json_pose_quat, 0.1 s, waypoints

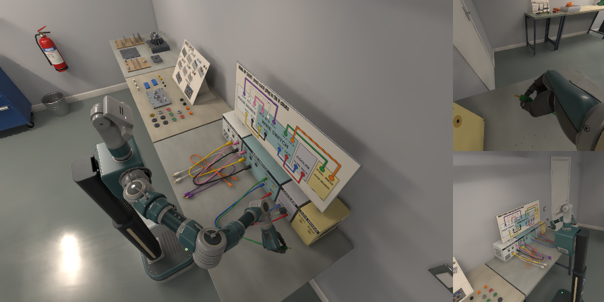R 529 -553 972, 50 -37 -78, -59 -80 1, 3, tips 18 34 124, 17 59 125, 7 45 62, -10 43 55, -22 42 51. Base. Camera 158 -684 1979, 31 57 -76, 88 -48 1
{"arm": {"position": [0.529, -0.553, 0.972], "rotation": [0.105, 0.897, -0.295, 0.311], "gripper": 0.003, "thumb": [0.018, 0.034, 0.124], "index": [0.017, 0.059, 0.125], "middle": [0.007, 0.045, 0.062], "ring": [-0.010, 0.043, 0.055], "little": [-0.022, 0.042, 0.051]}, "base": [0.000, 0.000, 0.000]}

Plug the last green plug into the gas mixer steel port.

{"arm": {"position": [0.540, -0.540, 0.985], "rotation": [0.076, 0.921, -0.211, 0.319], "gripper": 0.000, "thumb": [0.019, 0.053, 0.117], "index": [0.018, 0.041, 0.118], "ring": [-0.011, 0.043, 0.055]}}
